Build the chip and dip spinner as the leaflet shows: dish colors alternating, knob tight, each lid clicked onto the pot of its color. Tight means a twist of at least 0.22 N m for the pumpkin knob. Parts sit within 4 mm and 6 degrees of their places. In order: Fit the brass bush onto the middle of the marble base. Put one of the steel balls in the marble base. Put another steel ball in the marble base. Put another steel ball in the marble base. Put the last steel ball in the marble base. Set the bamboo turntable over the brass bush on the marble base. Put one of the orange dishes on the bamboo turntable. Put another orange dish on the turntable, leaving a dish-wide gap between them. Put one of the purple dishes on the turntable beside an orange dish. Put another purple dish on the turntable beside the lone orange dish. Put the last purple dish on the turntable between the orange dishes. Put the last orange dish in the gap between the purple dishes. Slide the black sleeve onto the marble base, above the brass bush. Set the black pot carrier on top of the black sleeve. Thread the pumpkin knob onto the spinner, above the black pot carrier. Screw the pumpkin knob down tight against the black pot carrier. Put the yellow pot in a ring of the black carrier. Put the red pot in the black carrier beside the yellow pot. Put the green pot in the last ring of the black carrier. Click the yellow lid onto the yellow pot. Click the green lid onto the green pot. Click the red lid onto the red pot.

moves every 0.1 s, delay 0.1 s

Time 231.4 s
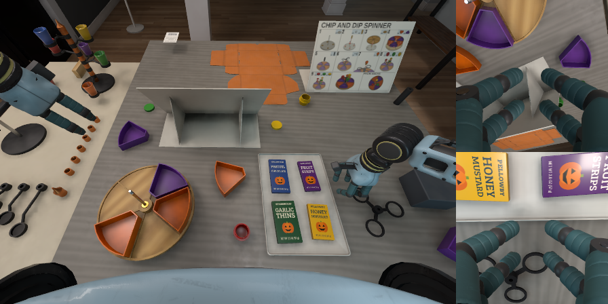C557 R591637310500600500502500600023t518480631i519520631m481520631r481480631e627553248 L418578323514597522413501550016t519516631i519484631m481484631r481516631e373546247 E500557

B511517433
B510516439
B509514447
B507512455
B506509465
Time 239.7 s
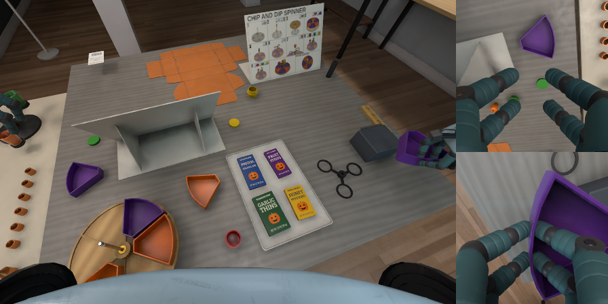C557 R640613319501600501505499600000t519494629i519506630m481506630r481493631e628549243 L372585324501600506401502489024t519520631i519480631m481480631r481520631e373547246 E500557

R443437522 L478582499498491501500
R443438521 L478583498498491500500
R445440520e492493535 L478583498498491500500e501509507
R451446518 L479582498498492500500
R459455515 L480579499499493500500
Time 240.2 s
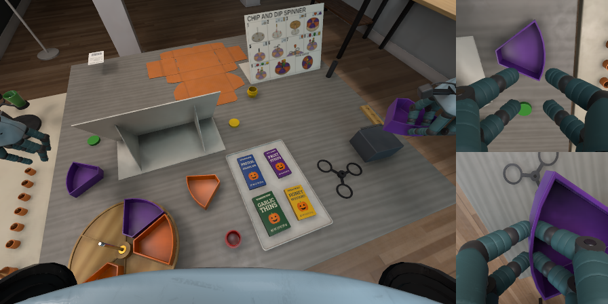C557 R618588328501600500505499600000t519494629i519506630m481506630r481493631e626548253 L363617324501600502403501476024t519520631i519480631m481480631r481520631e373550248 E500557

R471469510 L484571499499494501500
R483482505 L490559498
L495541498
Rt500527482i500460464m500458463 L499523498501499501500
hold
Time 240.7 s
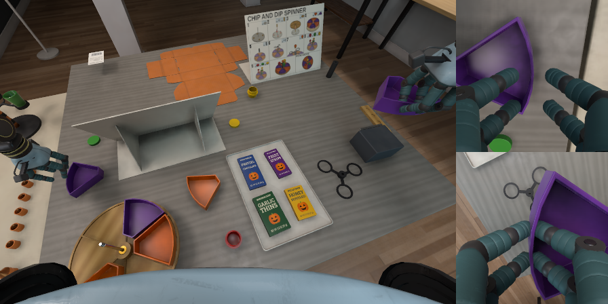C557 R606576332501600500505500600000t519494629i519506630m481506630r481493631e624545261 L358644324501600500405501469024t519520631i519480631m481480631r481520631e376557257 E500557

hold
hold
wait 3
R501499498
L499500499
hold
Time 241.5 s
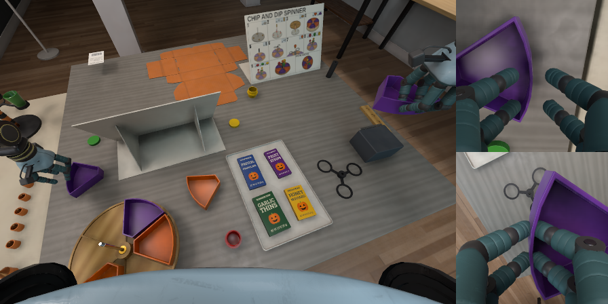C557 R606576332501600500505500600000t519493629i519506630m481506631r481493631e624545261 L357647324500600500405500469024t519520631i519480631m481480631r481520631e376558257 E500557

R501500498
L500499500
hold
hold
L503508498
L504517497499499500500
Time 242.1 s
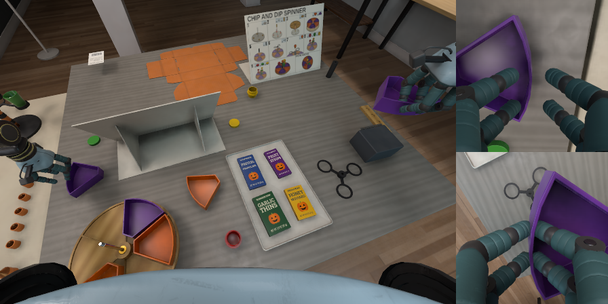C557 R606577332501600500505500600000t519493629i519506630m481506631r481493631e624545261 L357647324500600500405500469024t519520631i519480631m481480631r481520631e377558258 E500557

L504524497
L503525498
L501519499
R500499499
Ri500460463r500542461
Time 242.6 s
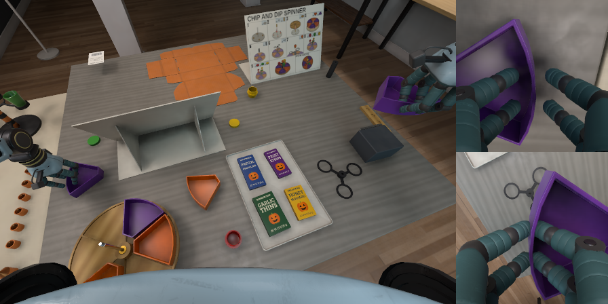C557 R606577332501600500505500600000t519493629i519506630m481506631r481493631e624545261 L358656324500600499405500468024t519520631i519480631m481480631r481520631e378562260 E500557

hold
L501499499
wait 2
Lt500495500i500506500m500504500r500495500
hold
Lt500495500m500504500
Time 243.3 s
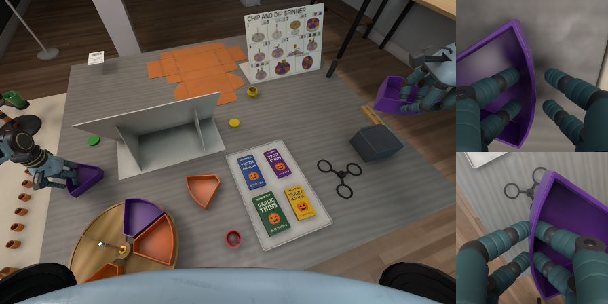C557 R606576332501600500505500600000t519493629i519506630m481506631r481493630e624545261 L358656324500600499405500468020t519518631i519482631m481482631r481518631e378562261 E500557

Lt500495500i500506500m500504500r500495500
Lt500495500i500506500m500504500r500495500
Lt500495500i500506500m500504500
Lt500495500i500506500m500504500r500495500
Lt500495500i500506500m500504500r500495500
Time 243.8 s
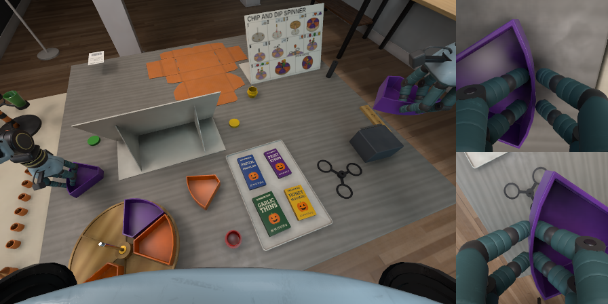C557 R606576332501600500505500600000t519493629i519506630m481506631r481493630e624545261 L358656324500600499405500468004t519511631i519490631m481487631r481512631e378562261 E500557

Lt500495500i500505500m500504500
Lt500500499i500501499m500504500r500495500
Lm500504500r500501500
Lt500497499i500505498m500501500r500498499
Lt500484493i500523488m500518490r500481489
Lt500473485i500537474m500533477r500464475
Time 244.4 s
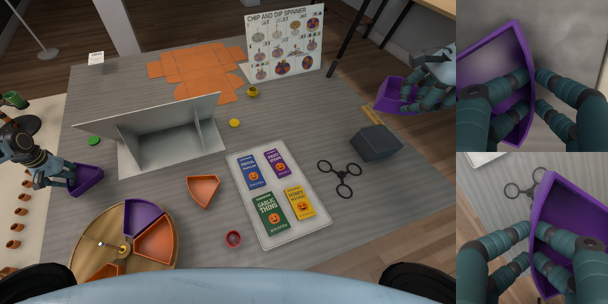C557 R606576332501600500505500600000t519493629i519506630m481506631r481493630e624545261 L358656324500600499405500468002t519509631i519492632m481491631r481509632e378562261 E500557

Lt500467477i500545460m500541463r500457462
Lr500459463
Lt500469478
Lr500460464
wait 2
L500494499
L500485499
L500474499
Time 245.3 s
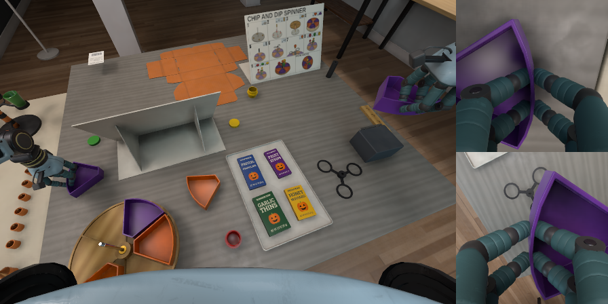C557 R606576332501600500505500600000t519493629i519506630m481506631r481493630e624545261 L358656324500600499405500468000t519506631i519494631m481493630r481506630e378562261 E500557

L500465499
L500463498
L500464499
L500472499
hold
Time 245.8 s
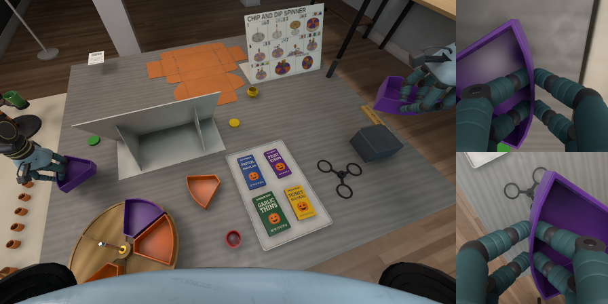C557 R606576332501600500505500600000t519493629i519506630m481506631r481493630e624545261 L358643324500600500405500468000t519506631i519494631m481493630r481506630e376557256 E500557

hold
hold
Rt499526483i501460462r500542460
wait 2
B500500505
B499500513
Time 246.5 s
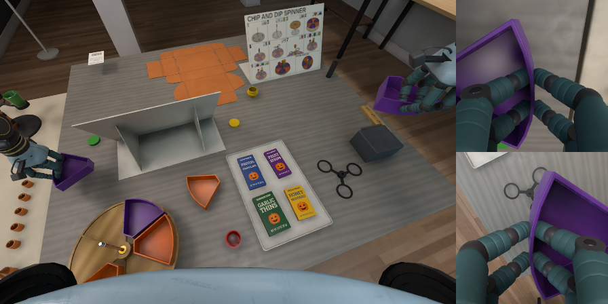C557 R606576332501600500505500600000t518493629i519506630m481506631r481493630e624545261 L358640324500600499405500468000t519506631i519494631m481493630r481506630e376556255 E500557

B497500524
B496501533
B495501543
B495501551
L500499499 B494501560
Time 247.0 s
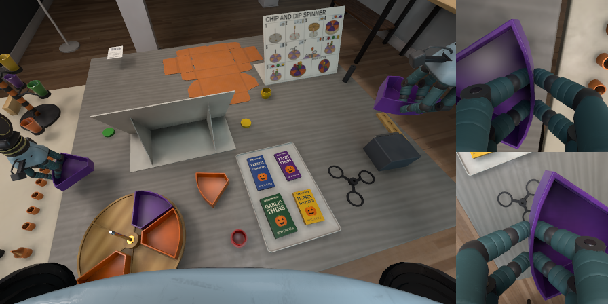C557 R606577332500600500505500600000t518493629i519506630m481506631r481493630e624545261 L358640324500600499405500468000t519506631i519494631m481493630r481506630e375556255 E500557

B493501566
B492501573
B492501578
B492501582
B491501584
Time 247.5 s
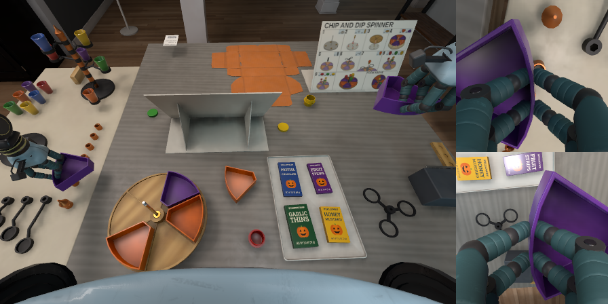C557 R606576332500600500505500600000t518493629i519506630m481506631r481493630e624545261 L358640324500600499405500468000t519506631i519494631m481493630r481506630e375556255 E500557

B491501585
B491501586
B491501585
B491501583
B491501580
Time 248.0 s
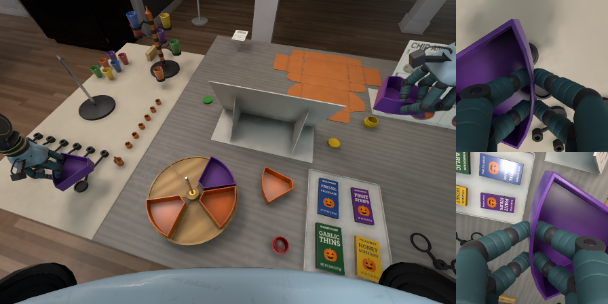C557 R606576332501600500505500600000t518493629i519506630m481506631r481493630e624545261 L358640324500600499405500468000t519506631i519494631m481493630r481506630e376556255 E500557

B492501575
B493501569
B494500563
B494500556
B495501547
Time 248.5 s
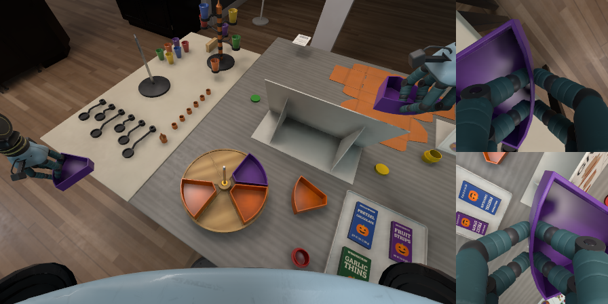C557 R606576332501600500505500600000t518493629i519506630m481506631r481493630e624545261 L358640324500600499405500468000t519506631i519494631m481493630r481506630e376556255 E500557

B496501538
B497501528
B498500518
B499500508
hold
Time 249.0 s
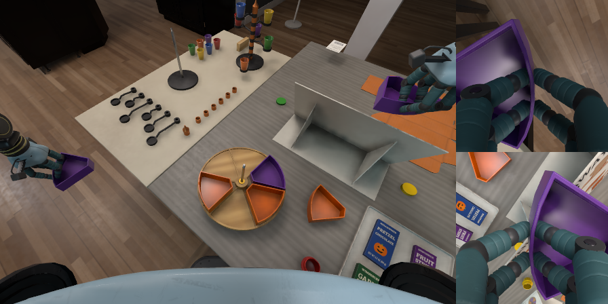C557 R606576332501600500505500600000t518493629i519506630m481506631r481493630e624545261 L358640324500600499405500468000t519506631i519494631m481493630r481506630e376556255 E500557

hold
hold
hold
L516497501500504500500
L534495504500508500500
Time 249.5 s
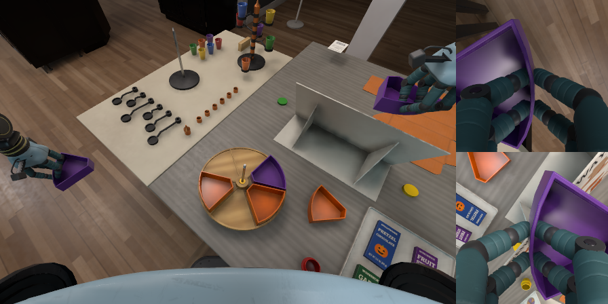C557 R606576332501600500505500600000t518493629i519506630m481506631r481493630e624545261 L358640324500600499405500468000t519506631i519494631m481493630r481506630e375556255 E500557

L556493507500514499500
L569492509500517499500
L578491510500519499500
L583491511500520499500t500470479m500541463
L585491511500521499500
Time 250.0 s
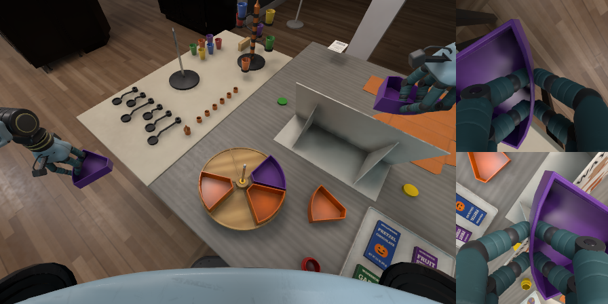C557 R606576332501600500505500600000t518493629i519506630m481506631r481493630e624545261 L378638327500600499401500484000t519506631i519494631m481493630r481506630e375556255 E500557

L586491511500521499500
L586490511500521498500e514507533
L586490511500521498500
L586490511500521498500
Rt500526484i500460461 L586491511500522499500
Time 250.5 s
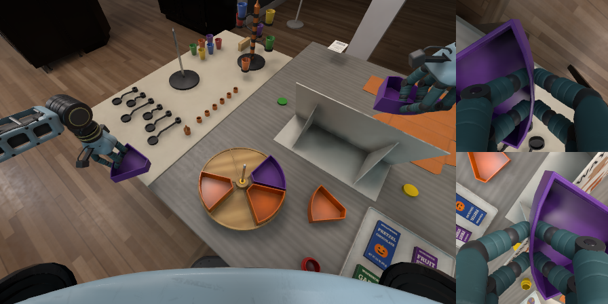C557 R606577332501600500505500600000t518493629i519506630m481506631r481493630e624545261 L412635331500600499401501513000t519506630i519494631m481493630r481506630e379559265 E500557

L586491511500522499500
L585490511500521499500e538509547
L585490511500521499500e543506547
L585490511500521499500
L585490511500521499500
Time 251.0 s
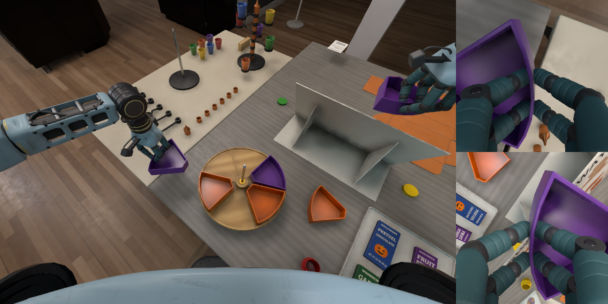C557 R606577332501600500505500600000t518493629i519506630m481506631r481493630e623545261 L446631336501600498409501541000t519506630i519494631m481493630r481506630e392563283 E500557

L585490510500521499500
L582491510500520499500
L576494509500519499500
L556505506500514498500
L534516503501509498500
